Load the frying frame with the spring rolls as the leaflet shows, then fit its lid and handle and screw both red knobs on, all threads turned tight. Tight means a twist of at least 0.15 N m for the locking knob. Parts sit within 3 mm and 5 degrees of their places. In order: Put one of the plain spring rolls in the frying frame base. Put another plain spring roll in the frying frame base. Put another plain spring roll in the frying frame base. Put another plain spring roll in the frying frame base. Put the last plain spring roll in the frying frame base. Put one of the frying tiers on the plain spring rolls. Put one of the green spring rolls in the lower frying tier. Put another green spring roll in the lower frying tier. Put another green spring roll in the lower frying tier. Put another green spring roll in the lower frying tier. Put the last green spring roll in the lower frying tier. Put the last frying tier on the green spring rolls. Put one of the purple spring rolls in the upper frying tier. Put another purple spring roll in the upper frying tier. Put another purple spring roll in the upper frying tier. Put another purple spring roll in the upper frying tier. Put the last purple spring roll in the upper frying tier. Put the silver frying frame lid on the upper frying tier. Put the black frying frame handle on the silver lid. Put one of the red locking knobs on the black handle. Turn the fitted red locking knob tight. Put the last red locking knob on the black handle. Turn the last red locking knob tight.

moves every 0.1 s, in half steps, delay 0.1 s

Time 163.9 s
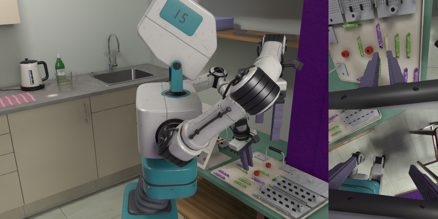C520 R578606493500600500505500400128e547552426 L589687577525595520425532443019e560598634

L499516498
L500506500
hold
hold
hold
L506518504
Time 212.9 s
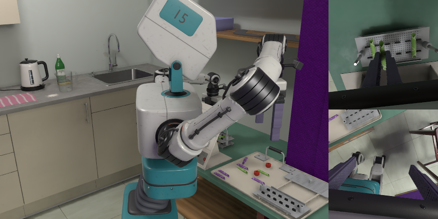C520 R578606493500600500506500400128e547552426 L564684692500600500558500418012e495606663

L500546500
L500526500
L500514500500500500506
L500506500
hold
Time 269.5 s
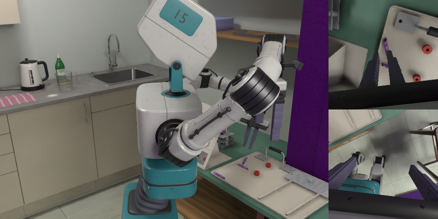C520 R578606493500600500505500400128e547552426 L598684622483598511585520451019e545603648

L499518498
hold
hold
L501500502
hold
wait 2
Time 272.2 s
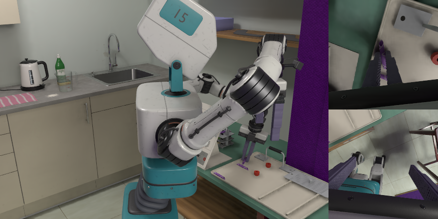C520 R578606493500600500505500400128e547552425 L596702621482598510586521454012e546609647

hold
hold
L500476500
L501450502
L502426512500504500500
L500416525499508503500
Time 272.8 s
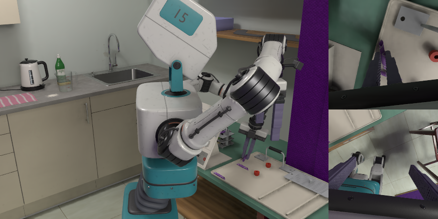C520 R578606493500600500505500400128e547552425 L596698621482598510586520454012e545607648

L503428554498512501500
L503452579500514500500
L499468595501516502500
L497474600501516502500
L487476601502516499500
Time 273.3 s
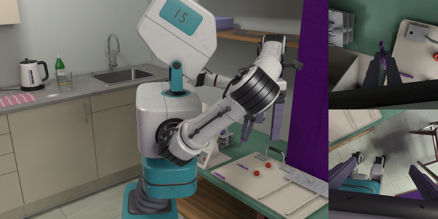C520 R578606493500600500505500400128e547552425 L596680638483598511580520443012e537601653

L478476600502518499500
L467476597502518499500
L457476594500516500500
L449476588500516500500
L443476582502516499500
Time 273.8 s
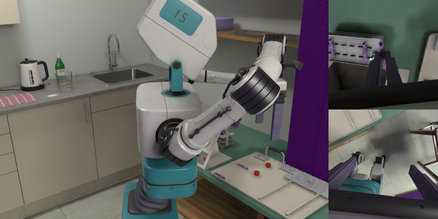C520 R578606493500600500505500400128e547552425 L589673665486598514570520431012e524601659

L432476575503516501500
L428478570501516502500
L433492558500514500500
L442506546503510501500
L463518529501506502500
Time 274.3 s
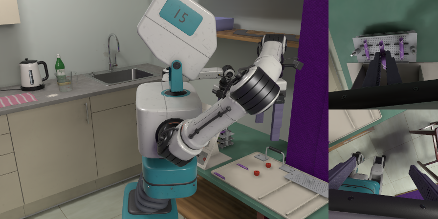C520 R578606493500600500505500400128e547552425 L571668685488598516559520422012e504603663

L485524513
L497518503
hold
hold
hold
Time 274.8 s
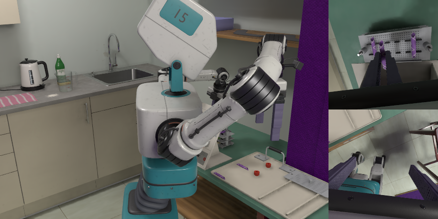C520 R578606493500600500505500400128e547552425 L566672689488598517557520420012e500604663

hold
L497516505
L494532508
L493548511
L493554511
L494544508
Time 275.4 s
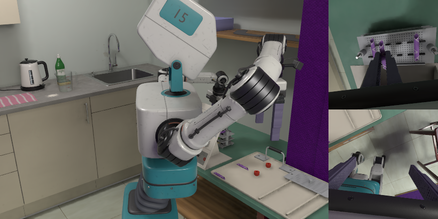C520 R578606493500600500506500400128e547552425 L565678691488598517557521420012e500605663

L497530505
L500518500
L500512500502500499507
hold
hold
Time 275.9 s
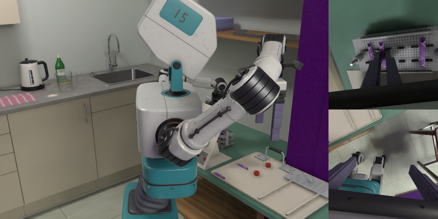C520 R578606493500600500505500400128e547552425 L564686692488598517557521420012e501605663

hold
hold
hold
hold
hold
L500476500
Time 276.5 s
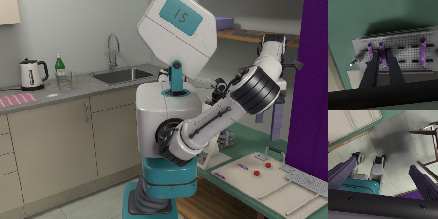C520 R578606493500600500505500400128e547552425 L564686692488598517557521420019e500605663

L501450497500502500500
L510434486500508500500
L525430473500518500500
L547450451498530501500
L566476430498540501500
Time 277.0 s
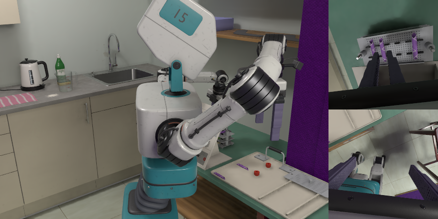C520 R578606493500600500505500400128e547552425 L567673689490598518551521417019e500605663

L571496420501544502500
L570506418501546502500
L567508415500546500500
L561508411499544498500
L556506408499544498500e549492488
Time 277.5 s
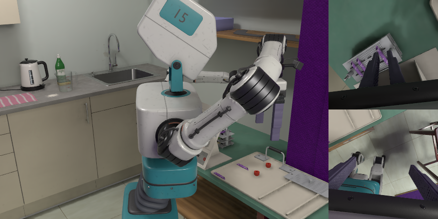C520 R578606493500600500505500400128e547552425 L585671668497598521512521403019e513603662

L549506404498544501500e548490486
L539508401498544501500e542496488
L527508396500546500500e538500488
L514508394499546498500e532496488
L501508394497544499500
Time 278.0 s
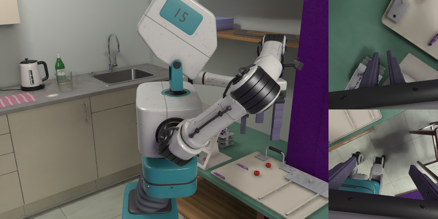C520 R578606493500600500506500400128e547552425 L597673640506598521470521407019e526602659

L483506396498544501500
L467508399500544500500
L459518412500542500500
L457530428498540501500
L467554450499536503500
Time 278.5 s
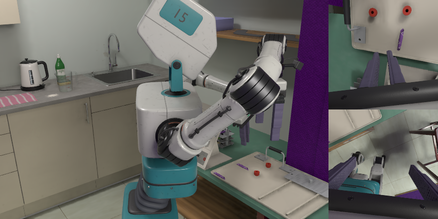C520 R578606493500600500505500400128e547552425 L592676613515597517435522428019e531602656

L482572470498530501500e506514498
L491562486498518501500e503516497
L497538497e500514500
L500520500498502501500e500504500
hold
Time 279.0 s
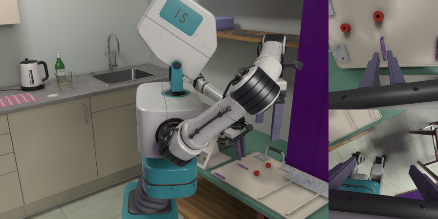C520 R578606493500600500505500400128e547552425 L587690605517598512420521444019e533607656

hold
hold
hold
L503520503
L508540506500498500500
L508544506
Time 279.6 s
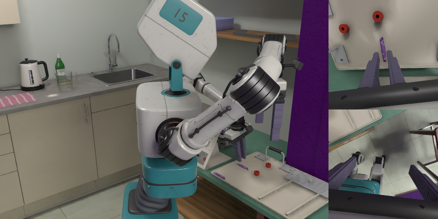C520 R578606493500600500505500400128e547552425 L587692605517598512420521444019e533607656

L506540506
L505526503
L504512501
hold
L500502500
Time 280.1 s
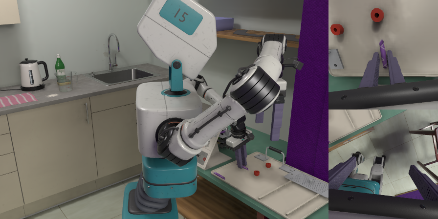C520 R578606493500600500505500400128e547552425 L589701606517598512420521443019e535610654

L498500501500500500496
hold
L500500500
hold
hold
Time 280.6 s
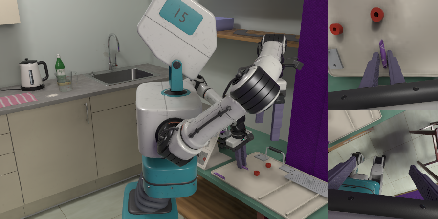C520 R578606493500600500505500400128e547552425 L589702606517598512420521443019e535610655

hold
hold
hold
hold
L500500500500500500497
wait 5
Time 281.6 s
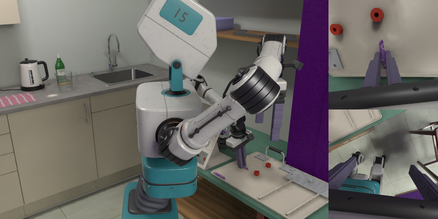C520 R578606493500600500505500400128e547552425 L589702606517598512420521443012e535610654

hold
L500478500
L501452502500498500500
L503426510500486500500
L506414525500472500500
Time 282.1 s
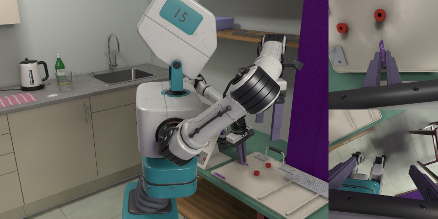C520 R578606493500600500505500400128e547552425 L589695607517598512421521442012e534609655

L514428550500460500500
L522452573500450500500
L523468589501444502500
Re500502500 L517474597501444502500e482488508
L508476601502444499500e479488507
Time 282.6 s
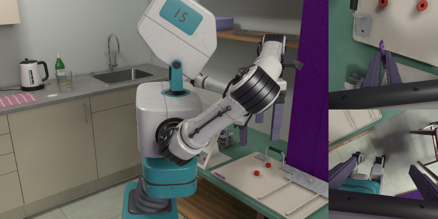C520 R578606493500600500506500400128e547552425 L594679625510598518454520414012e528604658

L499476601502442499500
L489476601500442500500
L478474600500442500500
L468474595502444499500
L460476591502444499500
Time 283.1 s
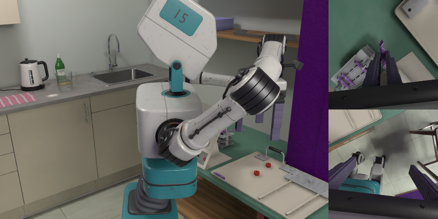C520 R578606493500600500505500400128e547552425 L592673650500598520501520402012e521603660

L451478588502442499500
L443480582503444501500
L445492569501454502500
L455506555500468500500
L471518535502482499500
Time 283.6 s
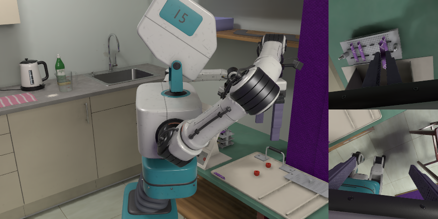C520 R578606493500600500505500400128e547552425 L577668674489598517552520417012e510603663

L488522514503492501500
L497516503
hold
hold
hold
hold
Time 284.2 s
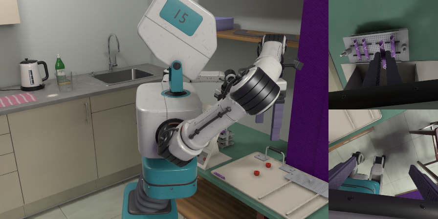C520 R578606493500600500505500400128e547552425 L574672677488598517557521421012e507604663

L499516503
L496534508
L491548511
L491554511
L494544508
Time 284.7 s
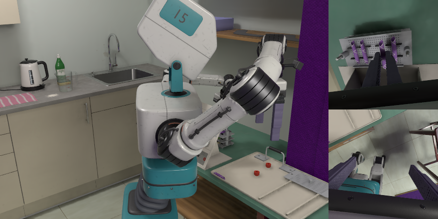C520 R578606493500600500506500400128e547552425 L573680679488598517557521420012e507605663

L497530505
L499518503
L500510500499500498506
L500506500
L500502500
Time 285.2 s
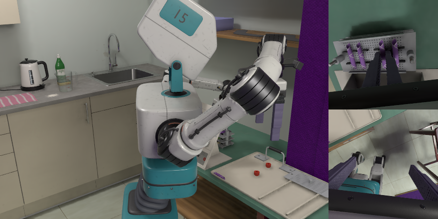C520 R578606493500600500505500400128e547552425 L572686680488598517557520420012e506606663

hold
hold
hold
hold
hold
L500476500
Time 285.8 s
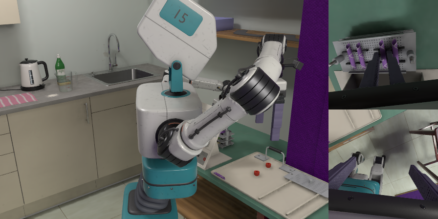C520 R578606493500600500505500400128e547552425 L572686680489598517557520420018e506606663

L501450497500502500500
L509434482498510501500
L522432463495518497500
L538454437492530496500
L550482414491540497500e528490495
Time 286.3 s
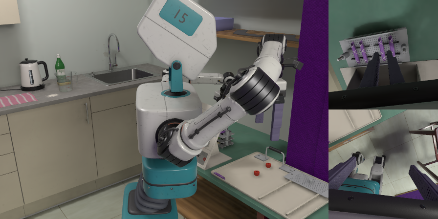C520 R578606493500600500505500400128e547552426 L575673676491598516551518416018e506605663

L554500402488544496500e537490492
L553510398486544496500e539494491
L546514397485544499500e543498490
L539514395485544499500e545498489
L530514393485544499500e542498488
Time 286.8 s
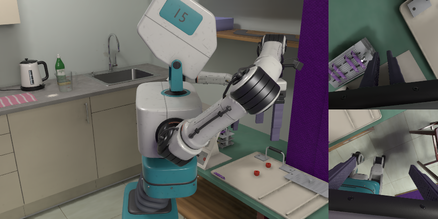C520 R578606493500600500505500400128e547552425 L589673650499600507513507401018e516603662

L521514392485544501500
L508514390485544501500
L494514391486544502500
L475512392487544504500
L456514399487544504500
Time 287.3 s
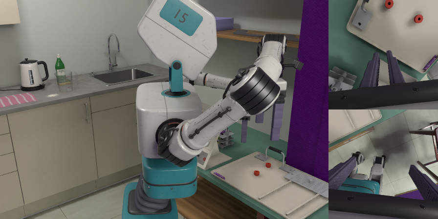C520 R578606493500600500505500400128e547552425 L593677620498600494471494405018e528603658

L437512411487542506500
L422512422486542509500e501502502
L411512432486544509500e495500504
L407514446489544510500
L419532459492538509500
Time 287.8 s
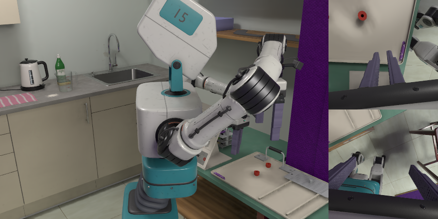C520 R578606493500600500506500400128e547552425 L577680597489598486438482423018e530604657

L438550470494530508500
L463548485496518506500
L485534494
L497518499
hold
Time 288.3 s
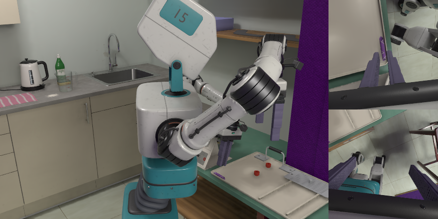C520 R578606493500600500505500400128e547552425 L560690589479597485421474444018e530608657

hold
hold
hold
L495520497
L490540495
L489544493500498500500
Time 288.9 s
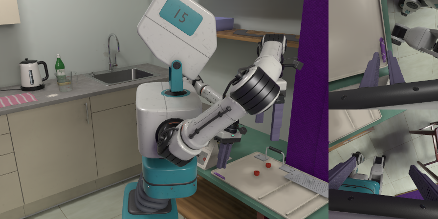C520 R578606493500600500505500400128e547552425 L560693588479597485421474444018e530609657

L489540493
L494526496
L499514498
hold
hold
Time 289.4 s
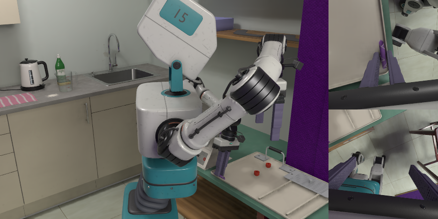C520 R578606493500600500505500400128e547552425 L558702587479596485422474443018e532613656

L500500500500500500496
hold
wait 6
L500500500500500500497
hold
hold
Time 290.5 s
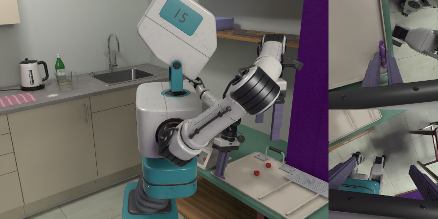C520 R578606493500600500505500400128e547552425 L558702587479596485422474443014e532613656

hold
hold
hold
L498476501
L503450501
L517430507500492500500e490470508
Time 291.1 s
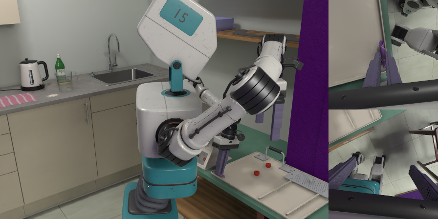C520 R578606493500600500505500400128e547552425 L558698587479597485422474443011e531612656

L535424516500482500500e486470509
L559440527498474501500e491478505
L580462539499468503500
L589478547501464502500
L591486552500464500500
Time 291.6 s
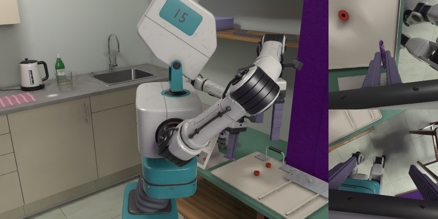C520 R578606493500600500506500400128e547552425 L570683593482596480434473430011e529606657

L586488562500464500500
L577486569502464499500
L564484580501464497500
L552482588501464497500
L534482596502464499500
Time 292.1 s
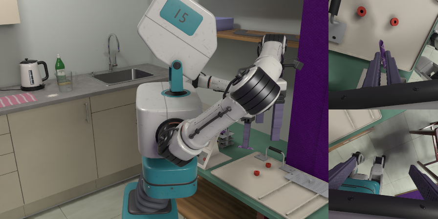C520 R578606493500600500505500400128e547552425 L594679614490596474465473410011e531605657

L518482601502466499500
Re500500500 L500482603501466497500e459490516
L487482601501464497500
L475482599500464500500
L467484597501464502500
